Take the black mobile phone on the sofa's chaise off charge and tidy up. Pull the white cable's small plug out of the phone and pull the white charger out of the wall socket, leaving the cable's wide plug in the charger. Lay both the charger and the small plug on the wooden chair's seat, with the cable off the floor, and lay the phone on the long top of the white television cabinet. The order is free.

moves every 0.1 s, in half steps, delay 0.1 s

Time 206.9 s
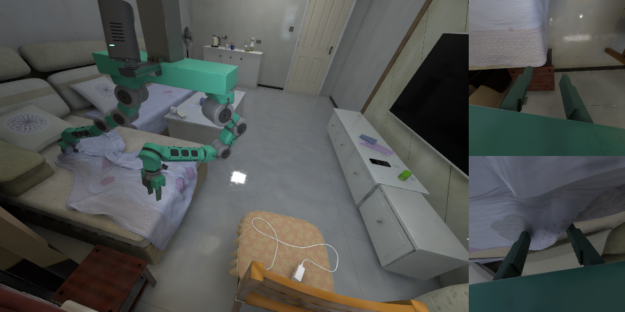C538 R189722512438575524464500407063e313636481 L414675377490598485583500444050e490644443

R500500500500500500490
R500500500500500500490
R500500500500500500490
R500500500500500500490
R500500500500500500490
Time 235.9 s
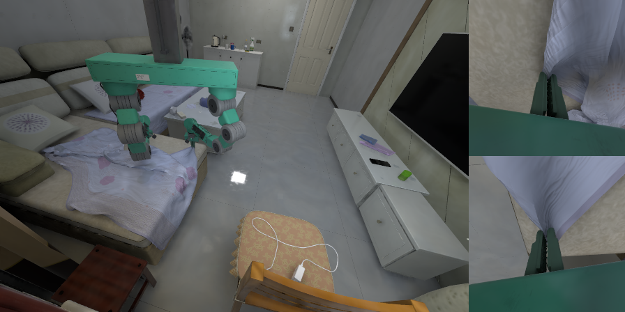C538 R429718540500599510400500506005e491650463 L332720537487599506456500410004e374658443

R572498522500528500500 L533498577500510500500
R572498522500528500500 L533500577500508500500
R573500520500528500500 L532498579502508501500
R570498521501526498500 L532500576502508501500
R570500521501526498500 L532498576502510501500
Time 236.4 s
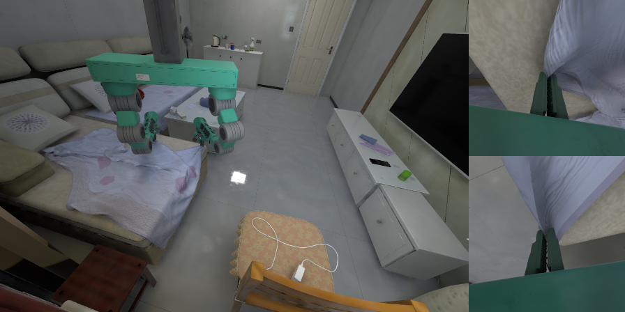C538 R447718545502599510405499530005e493648458 L340720557486599507450500414004e369659458

R570500521501528498500 L532498576502510501500
R572500522501528498500 L531498578502510501500
R568498520500526500500 L532498576502508501500
R556498517500520500500 L526498564502508501500
R539498512501514498500 L519498547
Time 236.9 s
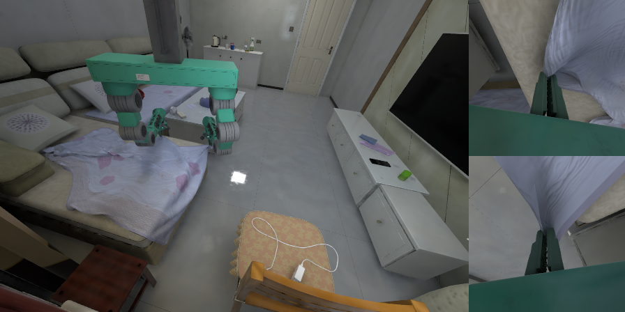C538 R465718550505599509414500551005e491648455 L349720576486599509443499418004e368656474

R521500506501508498500 L510500525
R508500502 L504500511502502501500
hold
hold
hold
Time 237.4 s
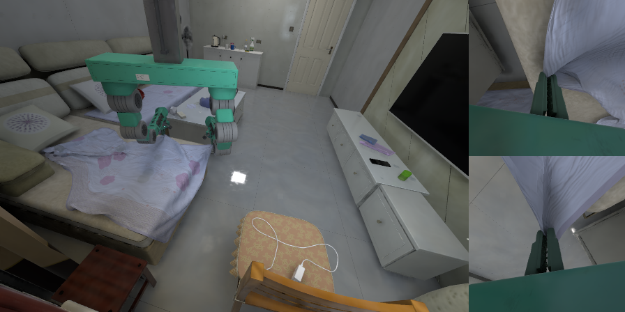C538 R469718551506599509417500556005e491648455 L351720580486598510441500419004e368655480

hold
hold
R498498504
hold
hold
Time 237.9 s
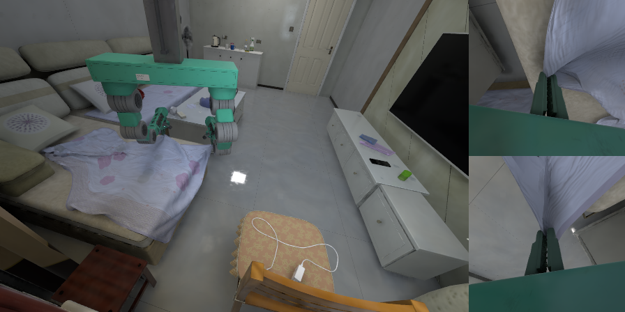C538 R469718551506599509417500556005e491648455 L351720580486598510441500419004e368655480

hold
R501500503
hold
hold
hold
hold
